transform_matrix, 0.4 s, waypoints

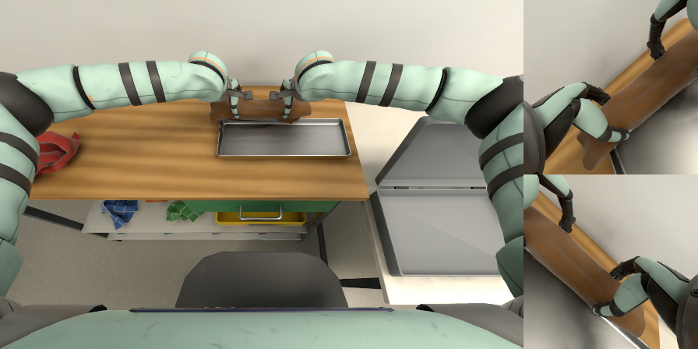R 581 -65 920, 2 14 -99, 100 6 3, 53, tips 13 7 105, 18 73 105, 3 73 105. L 582 69 920, 2 -14 -99, -100 4 -3, 52, tips 13 -7 105, 18 -72 105, 4 -72 105. Base. Head 0 55. Camera 128 0 1355, 47 0 -88, 0 -100 0
right matrix: -0.065 0.998 0.017 0.581 0.988 0.062 0.139 -0.065 0.137 0.026 -0.990 0.920; gripper: 0.053; thumb: 0.013 0.007 0.105; index: 0.018 0.073 0.105; middle: 0.003 0.073 0.105
left matrix: -0.045 -0.999 0.019 0.582 -0.989 0.042 -0.141 0.069 0.140 -0.025 -0.990 0.920; gripper: 0.052; thumb: 0.013 -0.007 0.105; index: 0.018 -0.072 0.105; middle: 0.004 -0.072 0.105
base: 0.000 0.000 0.000
head: -0.002 0.960

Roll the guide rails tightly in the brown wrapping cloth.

right matrix: -0.067 0.998 0.021 0.581 0.988 0.064 0.141 -0.066 0.139 0.030 -0.990 0.922; gripper: 0.039; thumb: 0.016 0.048 0.093; index: 0.017 0.044 0.100; middle: 0.004 0.057 0.102
left matrix: -0.044 -0.999 0.018 0.581 -0.989 0.041 -0.142 0.068 0.141 -0.024 -0.990 0.923; gripper: 0.037; thumb: 0.016 -0.047 0.093; index: 0.017 -0.044 0.100; middle: 0.004 -0.056 0.102
head: -0.004 0.960
